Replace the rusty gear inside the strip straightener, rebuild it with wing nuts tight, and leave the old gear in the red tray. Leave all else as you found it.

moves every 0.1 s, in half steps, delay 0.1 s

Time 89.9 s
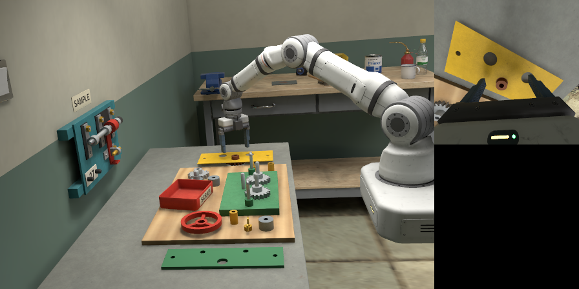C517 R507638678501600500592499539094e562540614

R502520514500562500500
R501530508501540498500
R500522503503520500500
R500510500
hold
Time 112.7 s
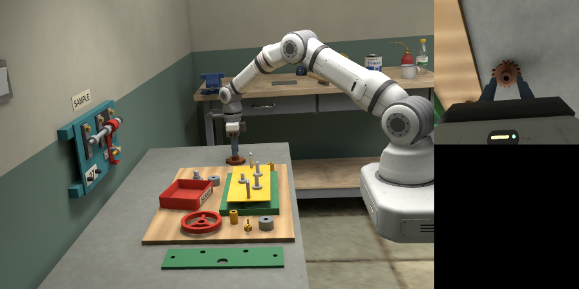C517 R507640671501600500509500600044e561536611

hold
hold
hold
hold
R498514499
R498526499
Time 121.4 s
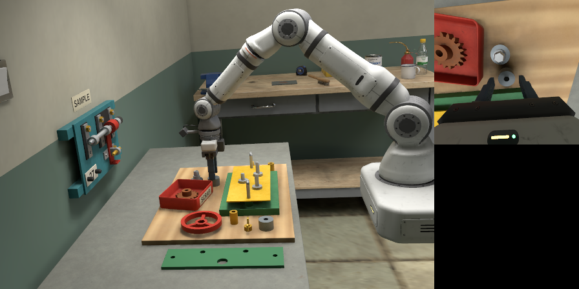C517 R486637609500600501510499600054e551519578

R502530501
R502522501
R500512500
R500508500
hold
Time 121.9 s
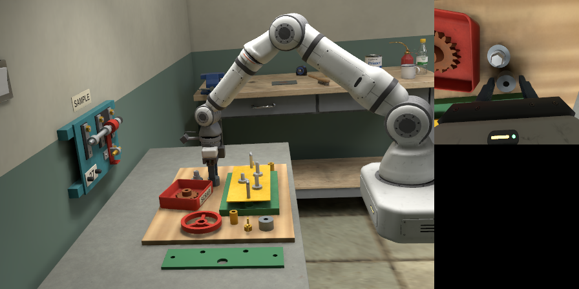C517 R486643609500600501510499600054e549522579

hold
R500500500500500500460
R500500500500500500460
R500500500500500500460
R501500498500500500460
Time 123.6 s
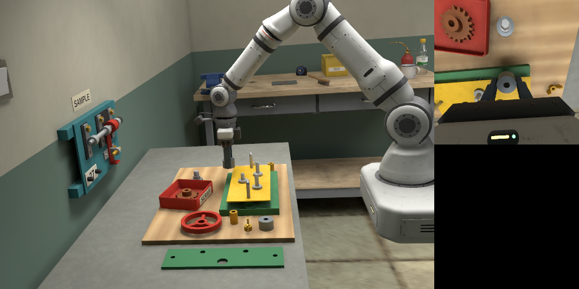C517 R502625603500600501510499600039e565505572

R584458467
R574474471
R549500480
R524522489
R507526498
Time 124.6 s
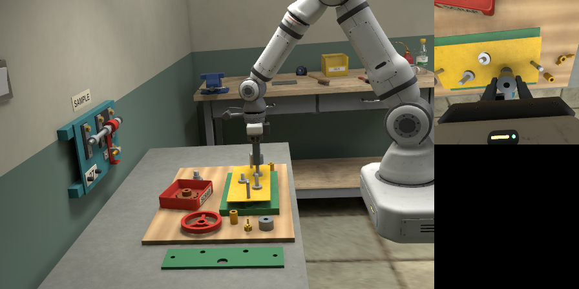C517 R522623594500600501510499600039e578495566

hold
hold
R500514500
R500530500
R500532500
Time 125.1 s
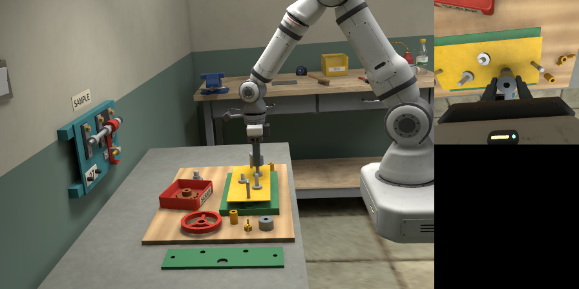C517 R522624594500600501510499600039e577496566

R500522500
R501512498
R500508500
R500506500
R500504500500500500514
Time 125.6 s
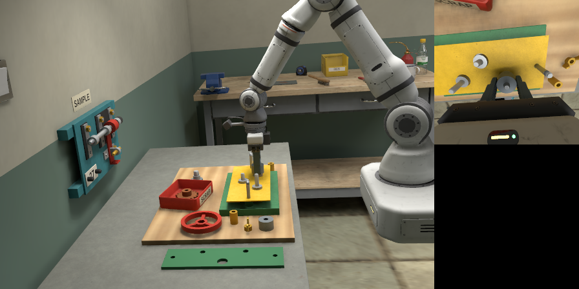C517 R522630594500600501510499600039e574498568

hold
hold
hold
hold
R502500501
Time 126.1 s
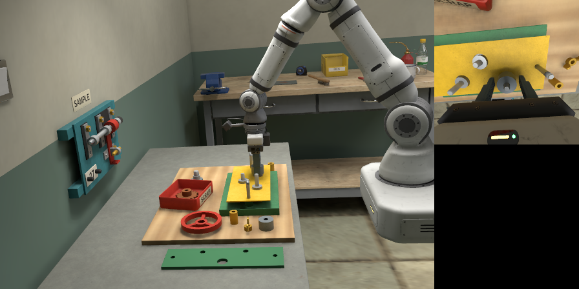C517 R522631594500600501510499600053e573498568

hold
R500500500
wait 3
R500472500
R502442501500500500482
R504428508
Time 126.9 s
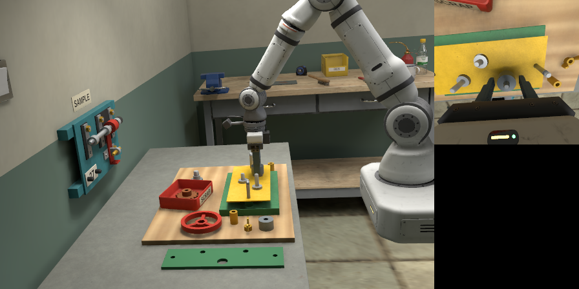C517 R522627594500600501510499600053e574498568

R508436519
R517472546
R530508572
R538534591
R540542595
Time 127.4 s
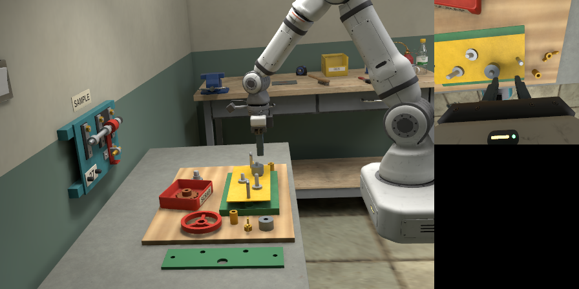C517 R527619606500600500510499600035e582494569

R539548592
R536548587
R528550565
R516546541
R506530518
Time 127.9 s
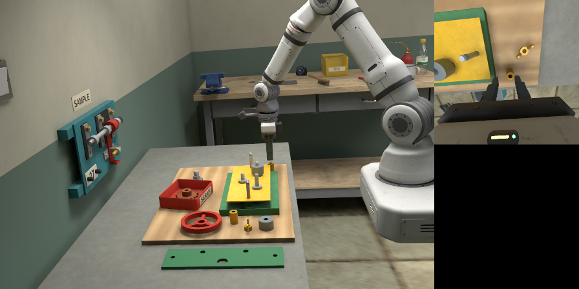C517 R536632626500600500510500600035e579501584

R502512504500498500500
R501502498
hold
hold
R500500500
R500500500
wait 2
R500516500
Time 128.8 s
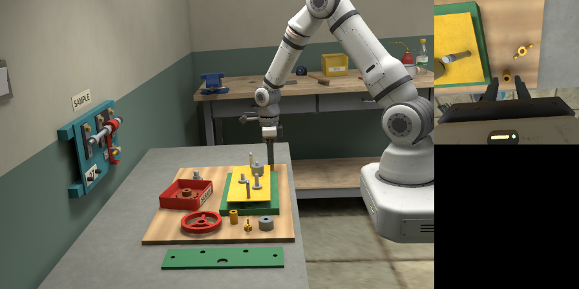C517 R536635628500600500509500600035e578503587

R500530500
R500532500
R500524500
R500516500
R500510500
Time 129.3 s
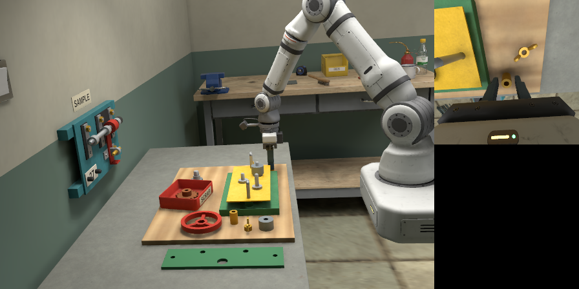C517 R536641628500600500509500600035e575506590

R500504500
hold
R500500500500500500464
hold
hold
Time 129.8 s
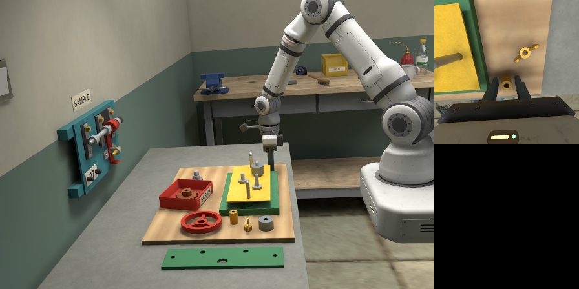C517 R536642628500600500509500600031e574507590

hold
hold
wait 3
R497472498
R492442494
R479416481
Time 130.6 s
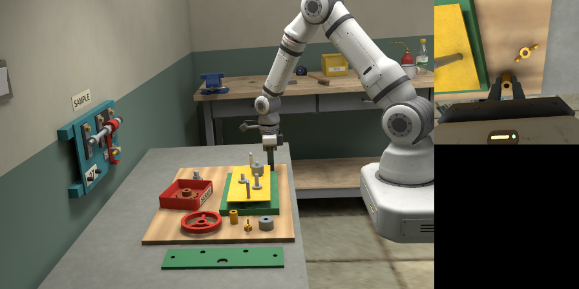C517 R536641627500600500509500600021e575506589

R463410466
R449410458
R445418454
R448436454
R451458459
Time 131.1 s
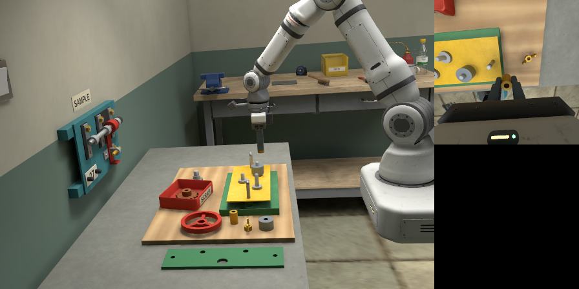C517 R526618619501600501509499600021e580497576

R465492470
R481520485
R494528495
R498520499
R501518498
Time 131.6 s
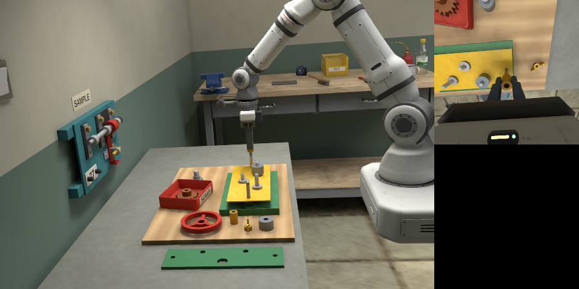C517 R518617613501600500509500600021e577498574

R502520501
R502516501
R500510500
R500504500
R500502500
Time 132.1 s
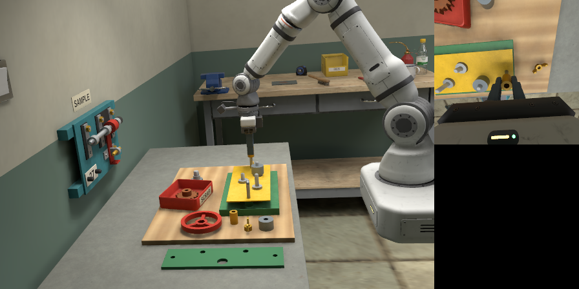C517 R518621613500600500509500600021e575499575

hold
hold
R500520500
R500538500
R500542500
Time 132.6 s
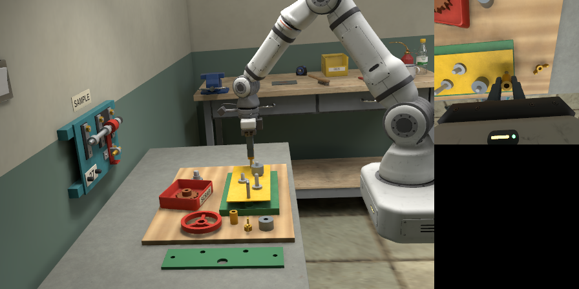C517 R519624613500600500509500600021e575500575

R500528500
R501518498
R500512500
R500508500
R500506500500500500515
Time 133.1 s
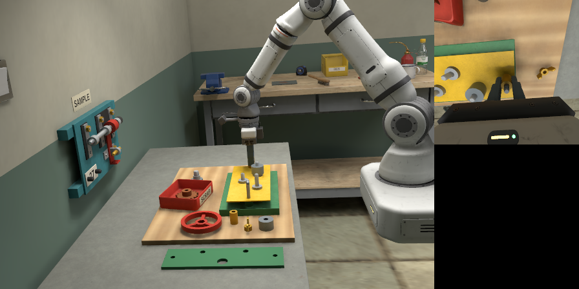C517 R518631613500600500509500600021e571503578

hold
hold
hold
hold
hold
R486482499500494500518
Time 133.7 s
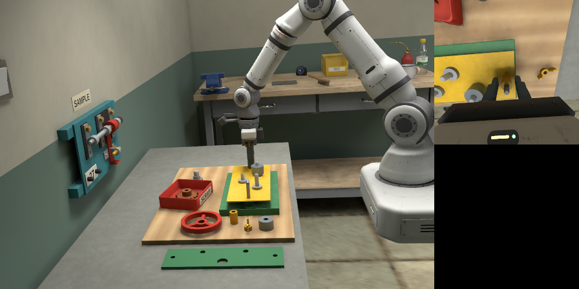C517 R518631613500600500509500600036e570503578

R467466497500484500500
R438470494500470500500
R415490492500458500500
R399504489500452500500
R397506488500450500500
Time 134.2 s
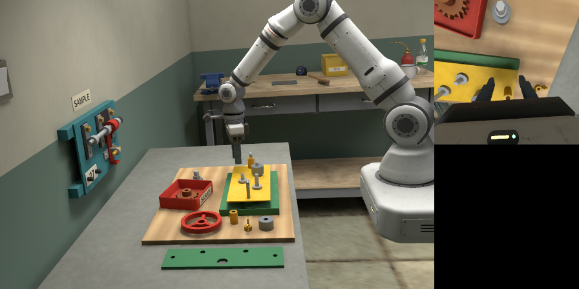C517 R504627611501600500485500599054e566505577

R399506489500450500500
R398506491500452500500
R403508490500454503500
R413510490500458503500
R444520494499472502500
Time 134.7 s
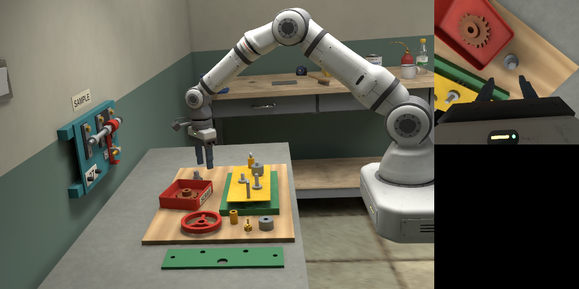C517 R478629609501600501444500583054e551519576

R471532498500486500500
R492528501
R497512500
R500502500
hold
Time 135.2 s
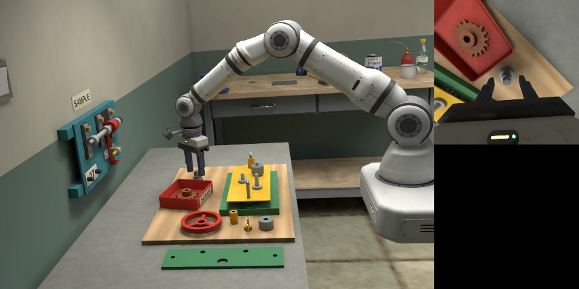C517 R472634608501600501436500577054e545527577

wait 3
R502522501
R502542501
R502546501
R500534500
R500520500
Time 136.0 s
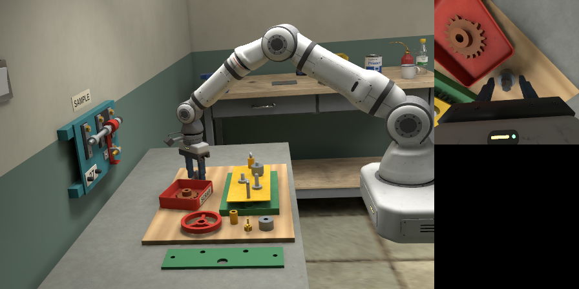C517 R472641608501600501436500577054e543530578

R500514500
hold
hold
R500500500500500500460
R500500500500500500460
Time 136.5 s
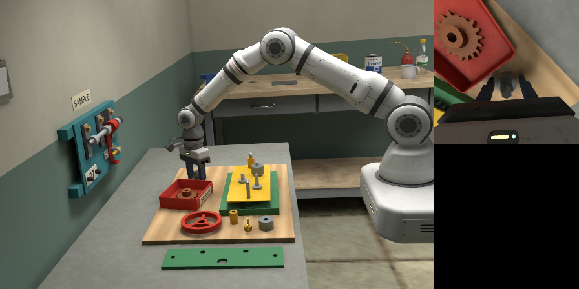C517 R472644608501600501436500577054e542531578

R500500500500500500460
R500498500499500502460
R500498500500500500460
R500498500500500500500
hold
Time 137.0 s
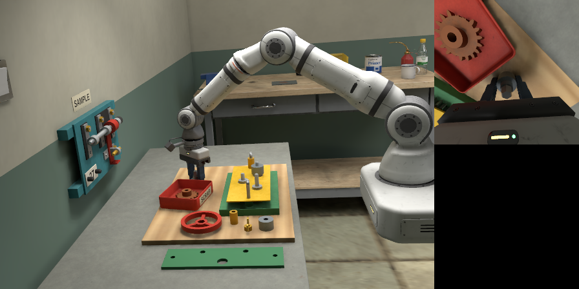C517 R472644608500600500436500577040e542532578

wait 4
R502496501
hold
hold
R501498498
hold
R501484498
R501458498
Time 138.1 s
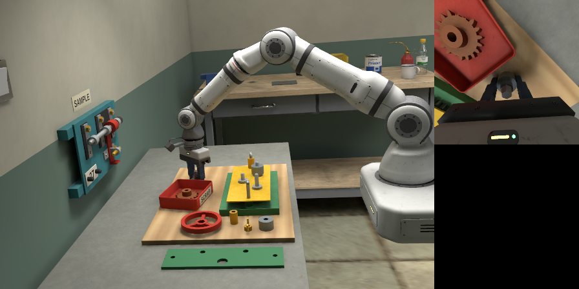C517 R472644608500600500436500577040e542531578

R515440491500508500500
R537434476500522500500
R557444461500532500500
R568454452500540500500
R576466448500546500500
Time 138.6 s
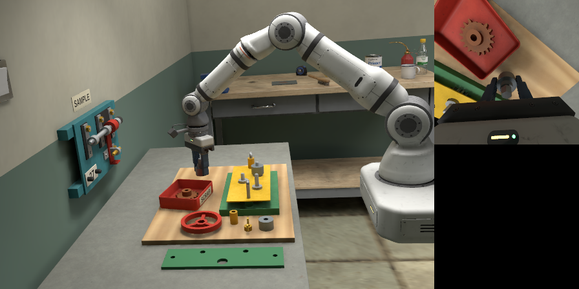C517 R478631604500600501447499585040e549519574

R579468445500548500500
R581468446498546499500
R579468448498546499500
R575472450498544499500
R568478452501540498500
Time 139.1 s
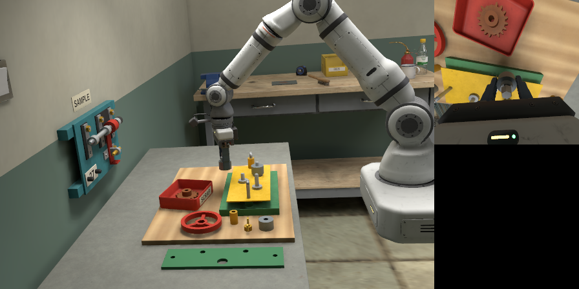C517 R499623590500600501487499599040e565503566

R551494464501530498500
R529516479498518499500
R511526493498508499500
R501522498
R501514498
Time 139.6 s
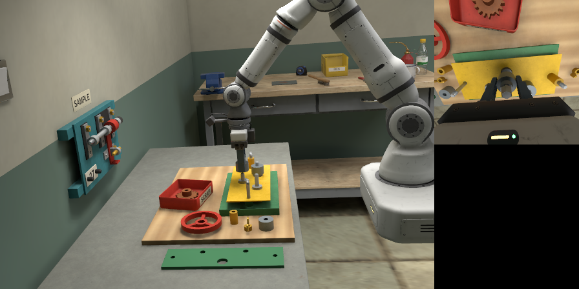C517 R510624582500600500510500599040e571498561

R500510500
R500508500
hold
hold
hold
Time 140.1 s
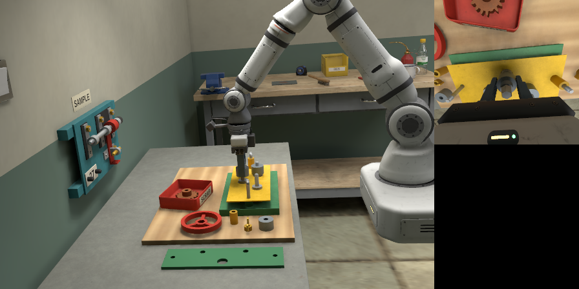C517 R510627582500600501510499599040e569499562

R502506501
R502514501
R500516500
R500510500
R500504500
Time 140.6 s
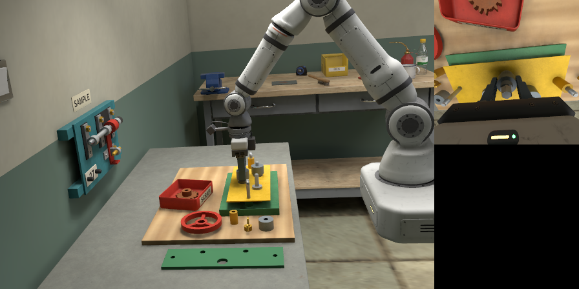C517 R510630582501600500510499599040e568500563

R500504500500500500514
hold
hold
hold
hold
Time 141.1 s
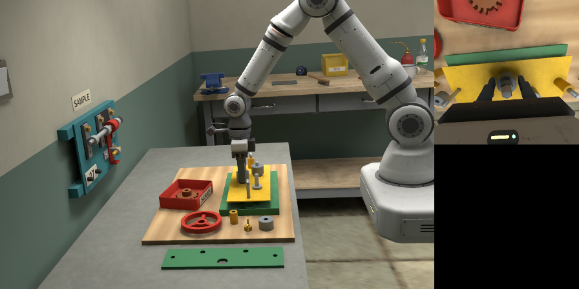C517 R510631582501600501510499599053e567501563

hold
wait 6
R502474501
R500446500
R501424498
R501422496500500500482
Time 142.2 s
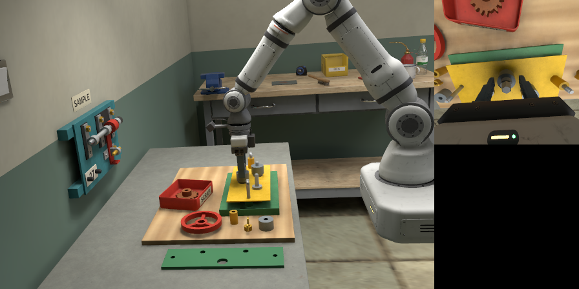C517 R510625582500600501510499599054e570499562

R496438482
R493464461
R486498433
R483524415
R482540407
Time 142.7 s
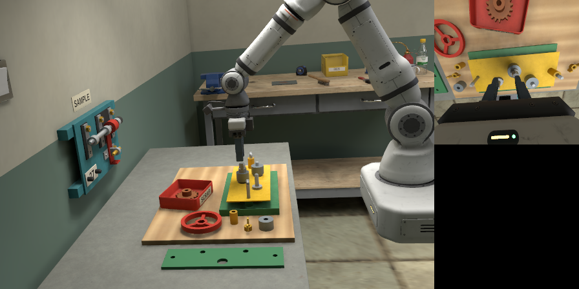C517 R508613574500600501510499599036e577494556

R482542404
R483542402499498502500
R483542402
R482542407
R483542415
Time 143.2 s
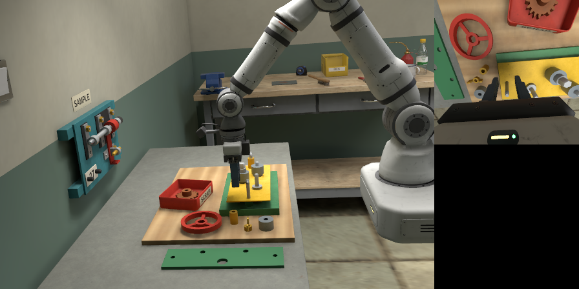C517 R503624549500600501509499600036e568498547

R488544437
R494542462
R498528483
R499512494
R500502500
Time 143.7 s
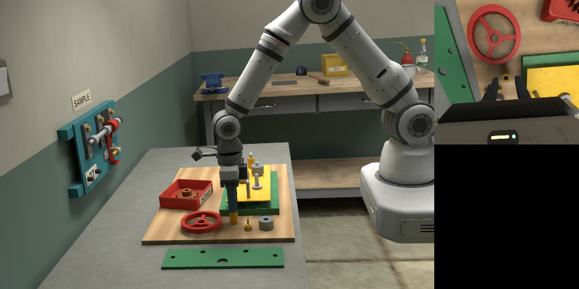C517 R500634535500600501509499600036e560504540

hold
hold
R500500500
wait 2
R500516500
R500530500
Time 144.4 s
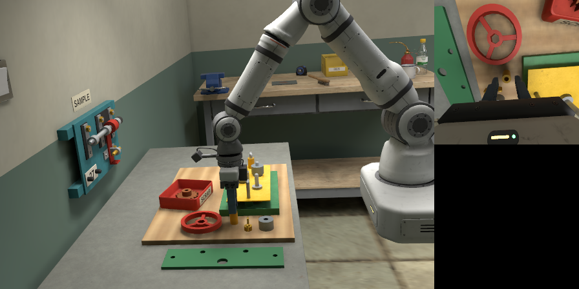C517 R500635535500600500509500600036e560504540

R500532500
R500524500
R503514500
R503510500
R500506500
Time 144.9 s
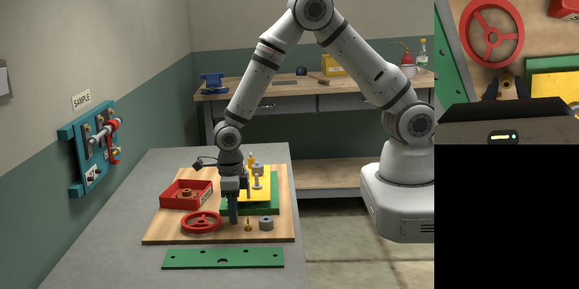C517 R500641535500600500509500600036e556508539

R500502500
hold
R500498500500500500464
hold
hold
hold
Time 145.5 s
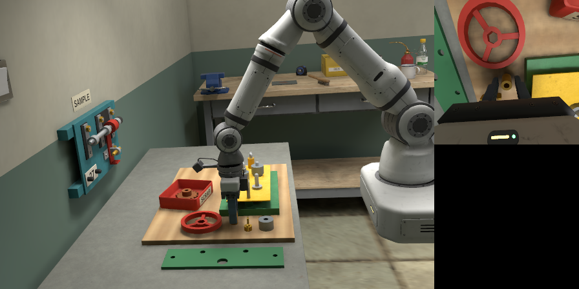C517 R500642535500600500509500600031e555508539

hold
hold
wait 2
R502472501
R505444507
R514418518
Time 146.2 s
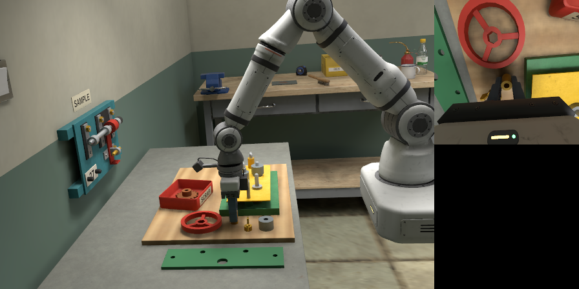C517 R500640535500600500509500600021e556507539

R522408530
R529406541
R534412544
R537434550
R536462548
